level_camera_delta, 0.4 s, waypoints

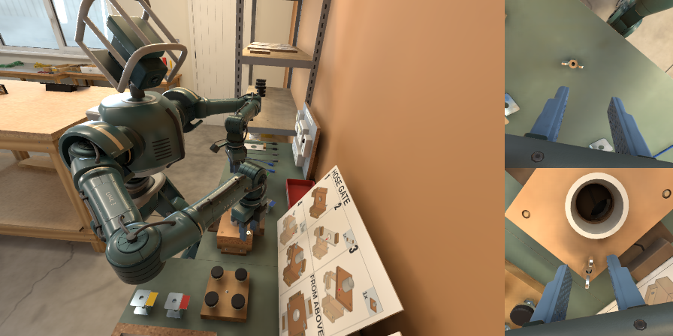R 18 531 486, 0 100 0, 60 0 80, 40. L -44 505 767, 0 100 0, -34 0 94, 44. Base. Camera 606, 3 53 85, 100 -6 0

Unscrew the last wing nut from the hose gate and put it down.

R480500500 L499499500499500500500 B500500500
